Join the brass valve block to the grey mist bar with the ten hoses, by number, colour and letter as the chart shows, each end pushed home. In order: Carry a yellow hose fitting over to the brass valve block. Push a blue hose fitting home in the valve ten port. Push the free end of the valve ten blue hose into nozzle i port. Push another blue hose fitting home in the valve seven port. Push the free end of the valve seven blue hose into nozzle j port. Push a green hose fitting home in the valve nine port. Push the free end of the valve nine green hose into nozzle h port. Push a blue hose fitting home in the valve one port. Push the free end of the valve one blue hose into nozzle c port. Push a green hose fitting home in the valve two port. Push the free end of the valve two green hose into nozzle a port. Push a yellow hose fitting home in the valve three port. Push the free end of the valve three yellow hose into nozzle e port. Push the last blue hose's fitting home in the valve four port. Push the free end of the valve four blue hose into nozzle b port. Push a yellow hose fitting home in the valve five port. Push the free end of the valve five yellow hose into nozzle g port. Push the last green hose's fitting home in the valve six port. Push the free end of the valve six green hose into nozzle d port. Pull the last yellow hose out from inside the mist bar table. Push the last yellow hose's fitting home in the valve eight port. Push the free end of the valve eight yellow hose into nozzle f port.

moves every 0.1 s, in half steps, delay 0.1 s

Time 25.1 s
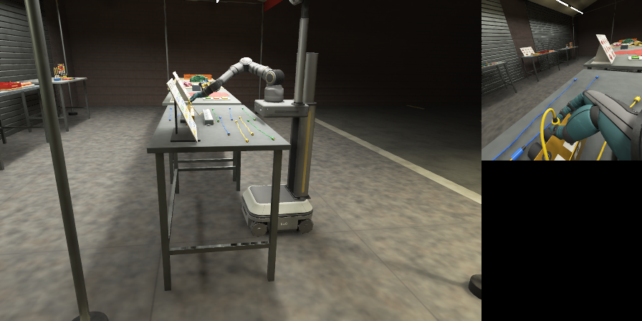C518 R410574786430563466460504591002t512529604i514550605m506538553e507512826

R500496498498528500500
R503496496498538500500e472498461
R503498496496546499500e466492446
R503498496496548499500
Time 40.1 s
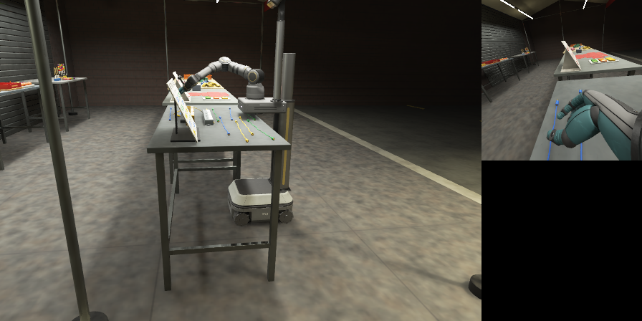C518 R380567822422563503509506599014t513521605i513557606m506537563e467511846

hold
R503490505
R510482514500498498500
R517484545507494493500
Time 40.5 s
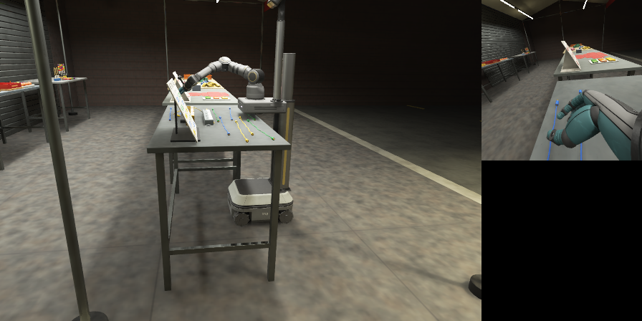C518 R380567823422563503509506599014t513521605i513557606m506537563e467511846

R521494576512486486500
R521508588522476475500
R520518582529468466500
R523522564534462461500
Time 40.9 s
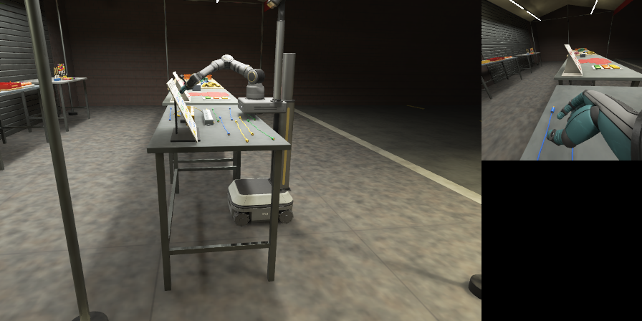C518 R382566831426567502503500600014t513521605i513557606m506537563e472508852

R526522553537460459500
R532520545539460457500
R537520538539460457500
R540518532539460457500
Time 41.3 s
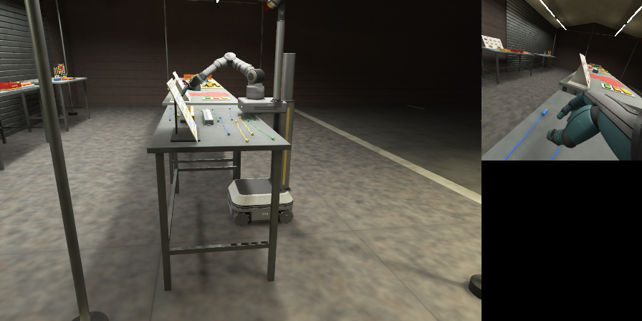C518 R387570841443582503478481596014t513521605i513557606m506537563e477504857

R544518529539460457500
R547516523537458457500
R549514522537458457500
R550514520537458457500
